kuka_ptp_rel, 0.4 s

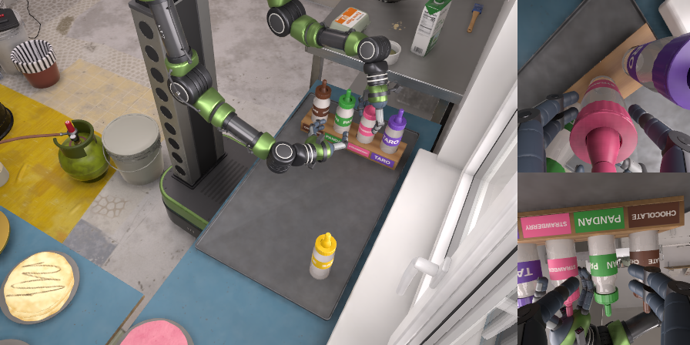R joints -1 5 71 90 -52 161, 523 12 116, -8 98 -20, -100 -8 0, 63, tips 0 -41 145, 12 39 146, -12 40 147. L joints -9 14 90 21 -69 147, 602 104 129, 1 0 -100, 76 -65 1, 64, tips 0 41 145, 12 -40 147, -12 -40 147. Torso joints 694. Base. Camera 892 -894 1137, -36 49 -79, 81 59 -1

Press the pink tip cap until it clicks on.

R: PTP_REL {A1 0.00, A2 0.32, A3 -0.43, A4 -0.02, A5 0.00, A6 0.03}
R: GRIP(63.6)
L: PTP_REL {A1 0.07, A2 0.29, A3 -1.40, A4 0.21, A5 0.90, A6 -0.46}
L: GRIP(64.7)
